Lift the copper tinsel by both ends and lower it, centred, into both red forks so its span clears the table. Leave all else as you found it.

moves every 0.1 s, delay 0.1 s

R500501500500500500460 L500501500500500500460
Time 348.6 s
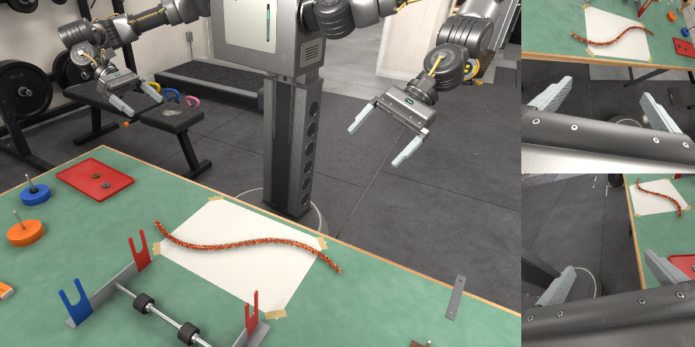C534 R420596475578550463459498409110e364570563 L560591407434568468437475574110e638511472

R501502497500501500460 L499502499500501499460
R502503493500502500460 L498504496499503499460
R504505486500504500500 L496506492498506497460
R506507477501507500500 L494508487496508496460
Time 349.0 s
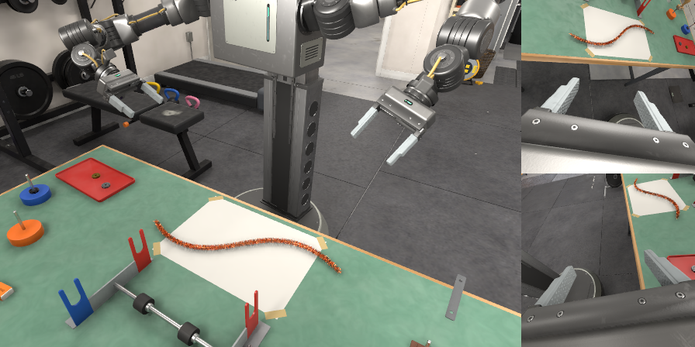C534 R421596473577550461457497410110e365570563 L559591406434569469439476576082e637511471

R508509469501510500500 L491511483495511494465
R510510464501512501500 L490512480495514493500
R510511462500513501460 L489513479495515492500
R510511461500513500460 L489513478494515492500
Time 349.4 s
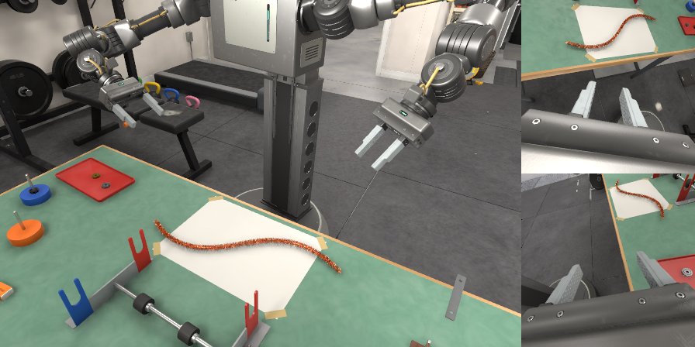C534 R425600460571551452444499417080e368574556 L556595398436573476452487587040e635514461

R511511461501513500473 L489513479494515492500
R511511461501513501500 L489513479494515492500
R511511461501513501500 L489513478494515492500
R510511460501513501500 L489513477494515492500
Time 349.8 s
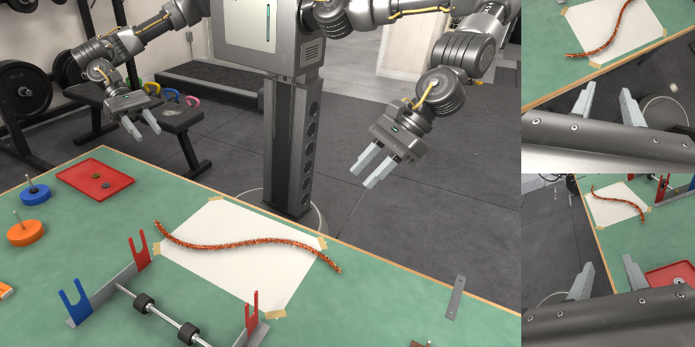C534 R429604443561552440430500428046e373578546 L551601389440578483472499596040e630520448

R510511460500513500500 L489513478494515492500
R511511461500513500500 L489513478494515492500
R511511461501513501500 L489513478493515492500
R511511461501513501500 L489513478493515492500
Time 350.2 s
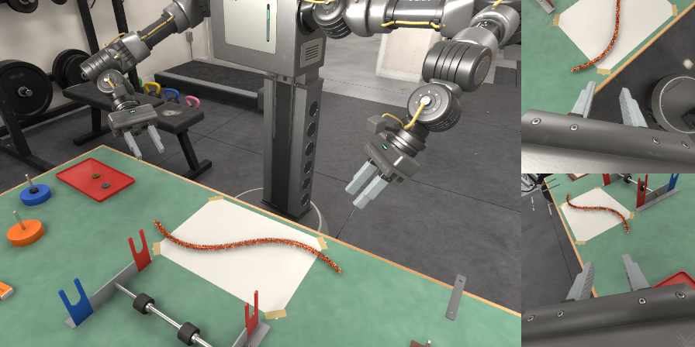C534 R434608427549553431419500442046e381582535 L546606380446583489495510599040e623532436

R510512461500513501500 L490514479494515491500
R510513461500513501500 L490514479494515491500
R511514461501513501500 L488514479494515492500e466526474
R511514461501513500500 L488515479494515492500e466514476
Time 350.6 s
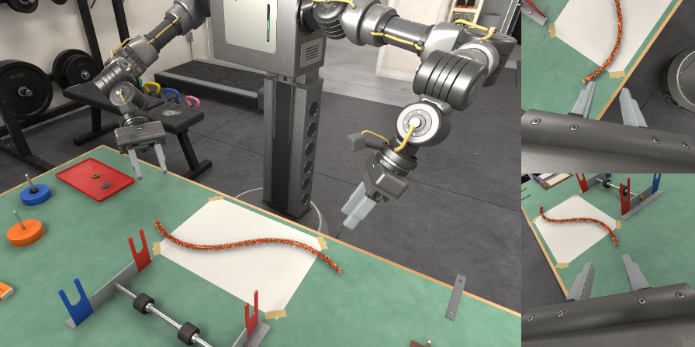C534 R438613410535555424409500458046e392584523 L542611371454588492518518597040e612550426

R510513464500513500500 L489513480494514492500e467508478
R508513468500511501500 L490512482495513493500e470502481
R506510475500509501500 L492509486496510494500e477497486
R504506483500506501500 L495506491497506496500e486495491
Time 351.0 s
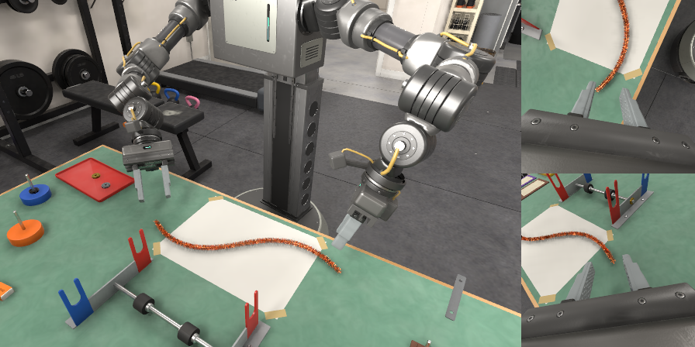C534 R442619396523556420404500473046e405584513 L537616363462592495539522589040e599555417

R502504492500503500500 L498504496498503498500
L500502498499501499500
R500501500500501500500
hold
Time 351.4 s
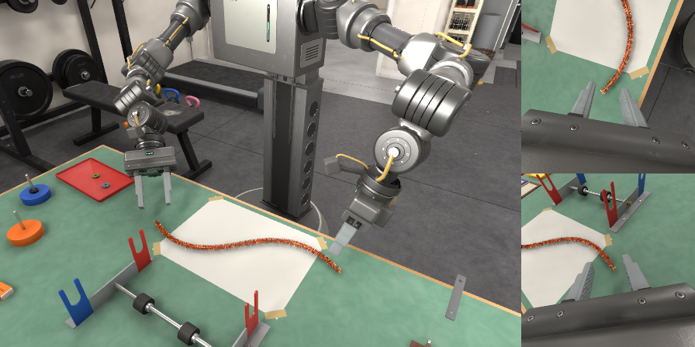C534 R443619393519556419403500477046e410584509 L536617361464593494544522587040e595555415

hold
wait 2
R499502500
hold
R500502499 L500502500
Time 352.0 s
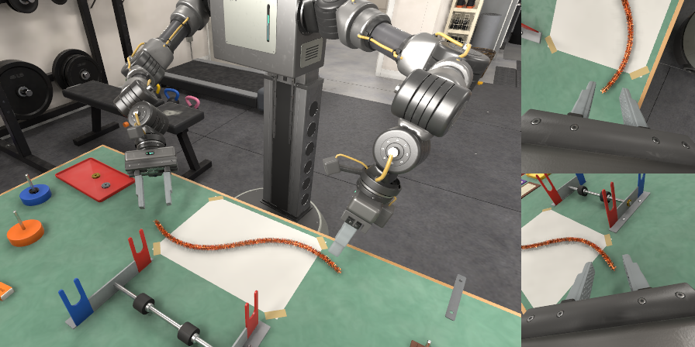C534 R443620393519556419403500477046e410584509 L536617361464593494544522587040e595555414

hold
hold
R501503497 L498504500
R502506492 L496509500
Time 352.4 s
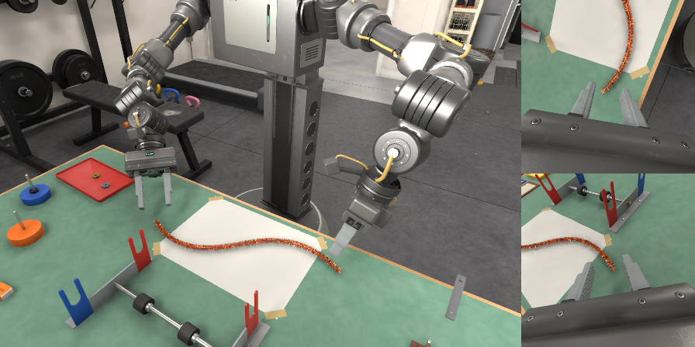C534 R443620392519556419403500477046e410584509 L536618361464593494544522587040e595555414

R503511487 L494515499e498498500
R503514485 L494518498e497495498
R503516489 L496518498e499494500
R501515495 L498516500e500496500
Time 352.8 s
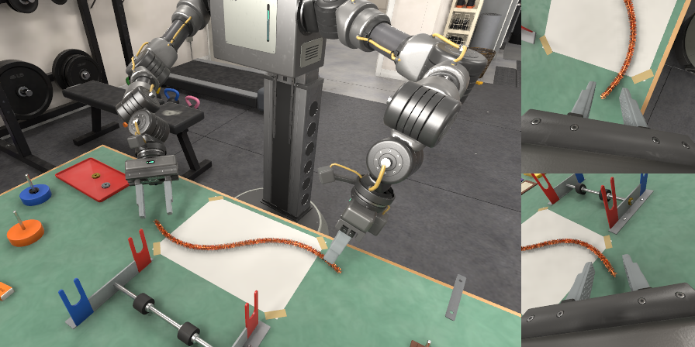C534 R444624388519556419403500477046e416582505 L534623360464593494544522587040e593555414

R500512499 L499512501499500500500e501497499
R500507500 L499507501e502496500
R500504499 L500504500
R500502499
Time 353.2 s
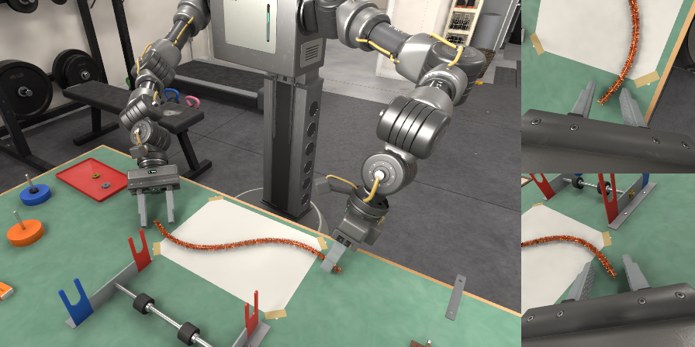C534 R445628386519556419403500477046e419583504 L534628360464593494544523587040e593555414

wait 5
R499502499
hold
hold
L500504500
R499502499500500500460 L500505500500500500461
R500502499500500500460
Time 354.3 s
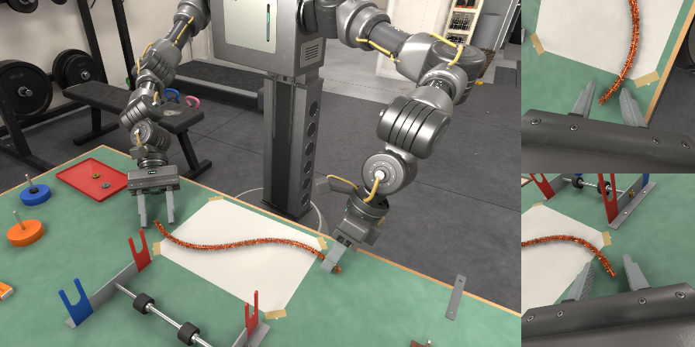C534 R445628386519556419403500477046e420583504 L534628360464593493544523587039e593555414

R500502499500500501460 L500505499
R500502498500500501472
R499502498500500500500
R500502499
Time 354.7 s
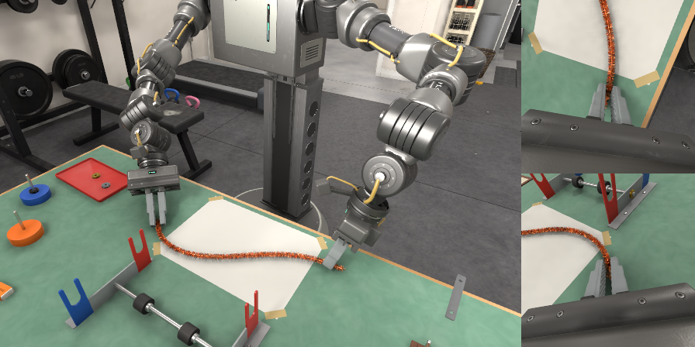C534 R445628386519556419403500477010e420583504 L534629360464593494544523587010e593555414

R500501499 L500502499
R500497499 L499498498
R500491498 L499492497
R499481498 L497482496e499486499
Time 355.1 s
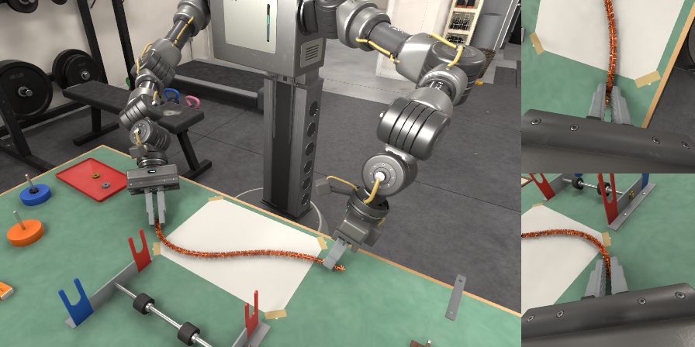C534 R444627386519556419403500477010e419583504 L534628360464593494544523587010e593555414

R499472498500501501500 L496473494499500501500e499478496
R498465498499502501500 L495466490498500501500e497475496
R497463497499502501500 L492463485498499501500e491475495
R495464495499502502500 L489465479497499502500e487473492
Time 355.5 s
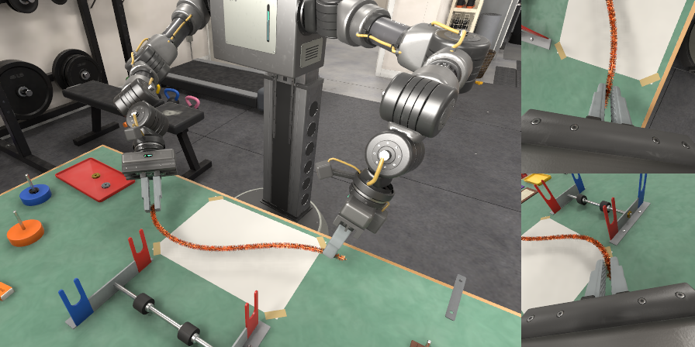C534 R444615385517555418402499479010e416579503 L532616356463592492543525587010e592549412

R495469493499503502500 L486469474496499503500e481473491
R494473491499504502500e501481493 L484473468495499503500e476475490
R494479491498505503500 L482479464495499503500e470476489
R493488491498505503500 L481486461494499504500e466483490
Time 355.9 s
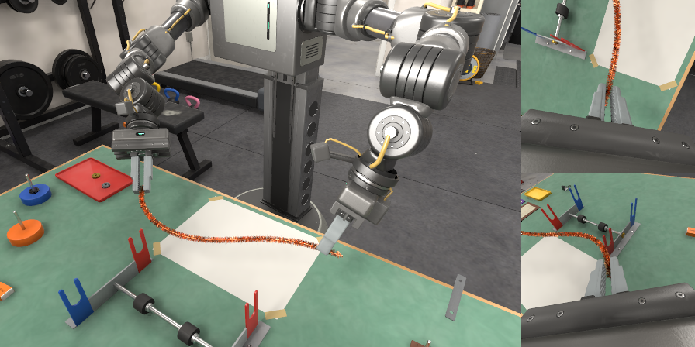C534 R441602382511555417401495484010e415571501 L526603345459590486541532586010e584539409

R492490490498505503500 L479490460493498504500e463487491
R492498491498505503500 L480499461494498504500e457493491
R493503491498505503500 L481505463494498504500e454499492
R494507492498504503500 L483507467494499503500e456503496
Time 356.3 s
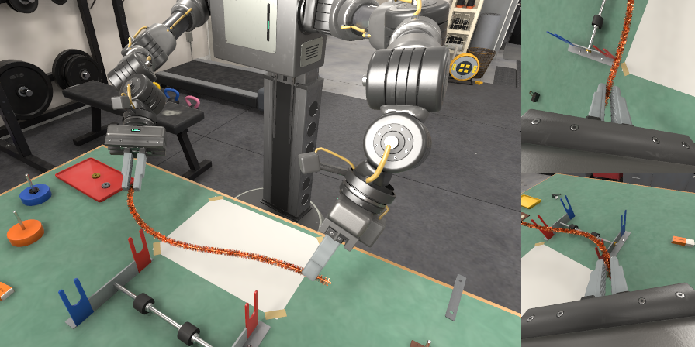C534 R438598378503553415401490491010e417568499 L518599328454586478537541584010e567535404

R495507494499504502500 L486509473496499502500e461505497
R496508497 L492508482497499502500e474507499
R498505498499501501500 L495506490e486504500
R500504499 L498506497e494501500
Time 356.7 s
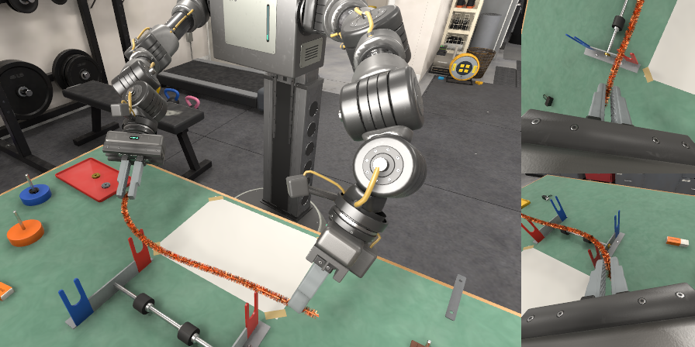C534 R436601376498551414401488496010e420569498 L513601318451583473534546582010e551538403

hold
L499502500
hold
hold
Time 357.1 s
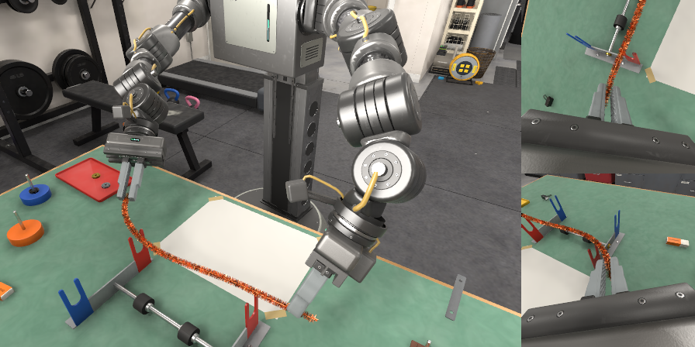C534 R437601376497551414401487496010e421569498 L512602317451583473534547582010e549540403

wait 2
R500500500
R500500501
R500500501
hold
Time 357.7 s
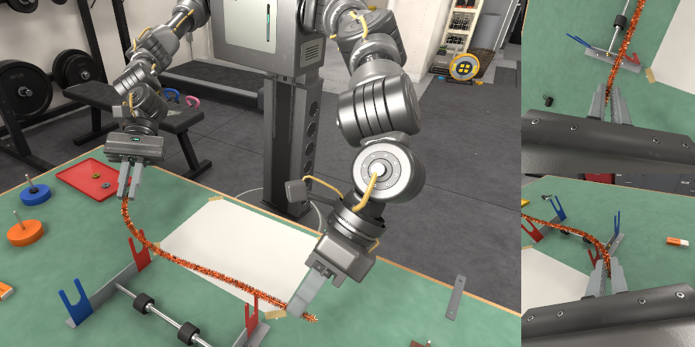C534 R437601376497551414401487496010e420569498 L512602317451583473534547582010e549540403

hold
R501504500 L500504500
R501509501 L500509500
R501517502 L500516500e508500500
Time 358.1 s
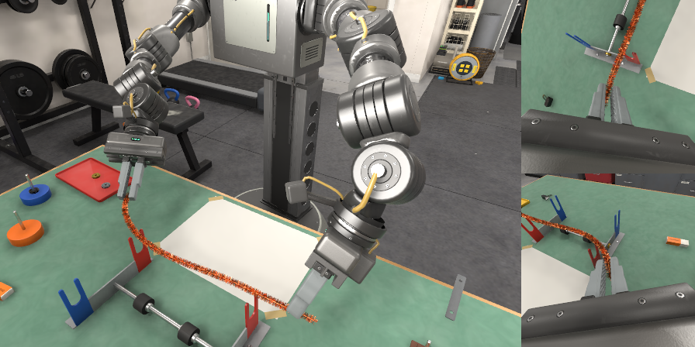C534 R437602376497551414401487496010e421570498 L512604318451583473534546582010e549541403

R500523501 L500522500e506505500
R500527501 L500526500499500500500e502510500
R501526500 L500526500
R500521500 L500521500
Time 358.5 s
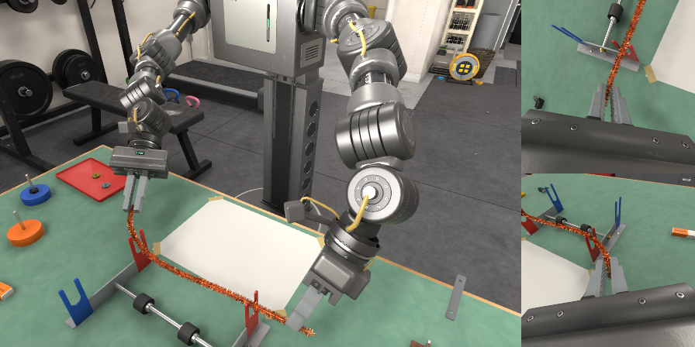C534 R437611377497551414401487496010e422573499 L512612318451583473534547581010e550545403

R500514500 L500513500
R499507500 L500506500
hold
hold
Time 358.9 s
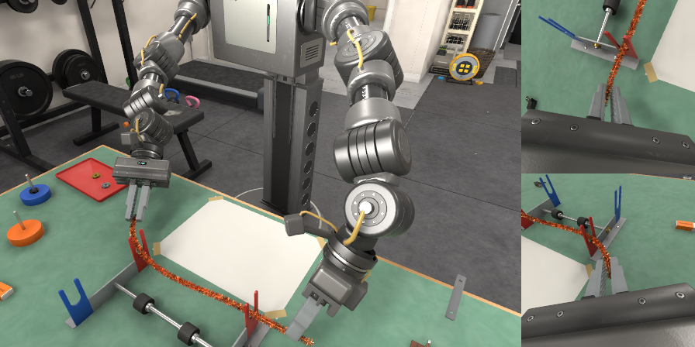C534 R437616377497551414401487496010e425575499 L512617318451583472534547581010e550549403

hold
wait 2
L499501499
hold
hold
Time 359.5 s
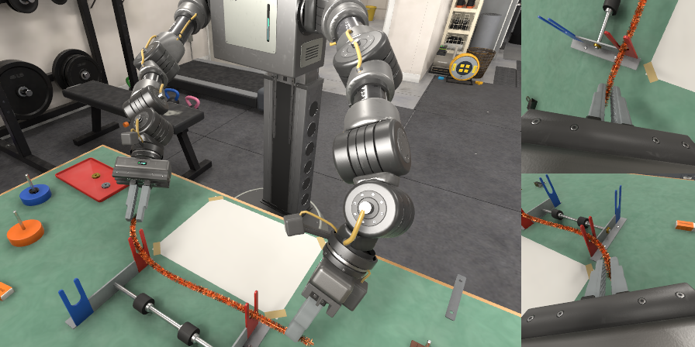C534 R437616377497551414401487496010e425575499 L512617317451583472534547581010e549549403

hold
R500501500500500500536 L500501499500500500536
hold
L500501500
hold
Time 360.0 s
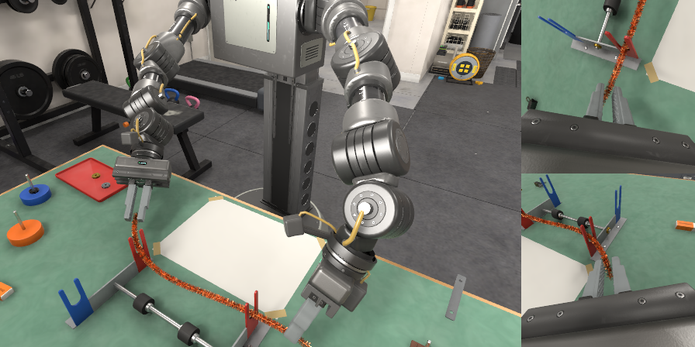C534 R437616377497551414401487496021e425575499 L512617317451583473534547581022e548549403

hold
hold
R500501500 L500500500
R500498503 L501497500
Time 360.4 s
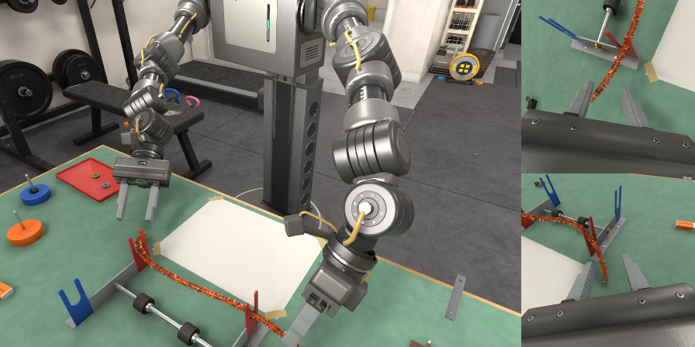C534 R437616377497551414401487496046e425576499 L512617317451583472534547581046e549549403

R500495507 L503492502500500501500
R500490513 L507484504499500502500e531475500
R501485519 L511476506498500502500
R500480524 L514470509498500503500
